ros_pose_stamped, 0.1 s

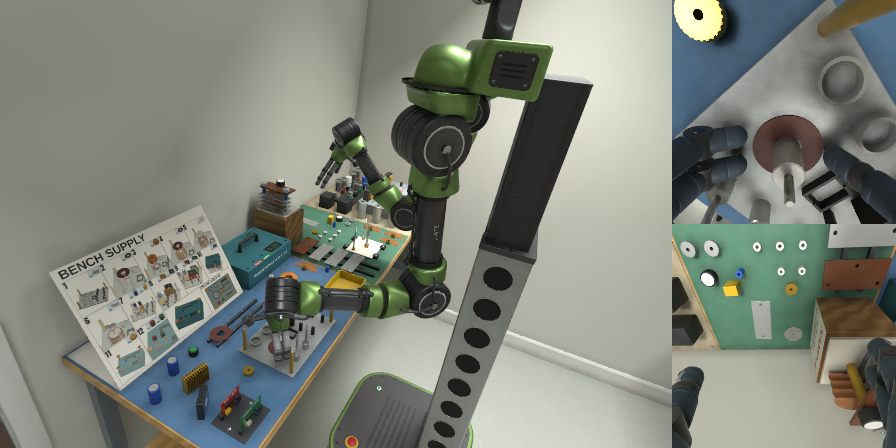R 535 -265 1063, 37 -3 -93, -6 100 -6, 126, tips 0 -75 146, 12 74 147, -12 74 147. L 333 345 815, -3 -4 -100, 72 -70 1, 55, tips 0 38 135, 12 -34 134, -12 -34 133. Base. Camera -70 938 1556, 37 -81 -46, -88 -46 9
right_pose: {position: {x: 0.5346, y: -0.2652, z: 1.0626}, orientation: {x: -0.036, y: 0.981, z: -0.023, w: 0.190}}
right_gripper: {position: 0.1261}
right_thumb: {thumb_x: 0.0000, thumb_y: -0.0749, thumb_z: 0.1456}
right_index: {index_x: 0.0115, index_y: 0.0737, index_z: 0.1467}
right_middle: {middle_x: -0.0115, middle_y: 0.0737, middle_z: 0.1467}
left_pose: {position: {x: 0.3326, y: 0.3455, z: 0.8151}, orientation: {x: 0.920, y: 0.390, z: -0.020, w: 0.014}}
left_gripper: {position: 0.0551}
left_thumb: {thumb_x: 0.0000, thumb_y: 0.0380, thumb_z: 0.1347}
left_index: {index_x: 0.0115, index_y: -0.0343, index_z: 0.1336}
left_middle: {middle_x: -0.0115, middle_y: -0.0340, middle_z: 0.1331}
base: {forward: 0.0000, left: 0.0000, turn_left: 0.000}

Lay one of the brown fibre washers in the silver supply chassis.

right_pose: {position: {x: 0.5345, y: -0.2653, z: 1.0629}, orientation: {x: -0.036, y: 0.981, z: -0.023, w: 0.190}}
right_index: {index_x: 0.0115, index_y: 0.0736, index_z: 0.1468}
right_middle: {middle_x: -0.0115, middle_y: 0.0736, middle_z: 0.1468}
left_pose: {position: {x: 0.3327, y: 0.3452, z: 0.8370}, orientation: {x: 0.921, y: 0.389, z: -0.021, w: 0.013}}
left_gripper: {position: 0.0548}
left_thumb: {thumb_x: 0.0000, thumb_y: 0.0369, thumb_z: 0.1337}
left_index: {index_x: 0.0115, index_y: -0.0347, index_z: 0.1337}
left_middle: {middle_x: -0.0115, middle_y: -0.0340, middle_z: 0.1325}
base: {forward: 0.0000, left: -0.0002, turn_left: 0.000}
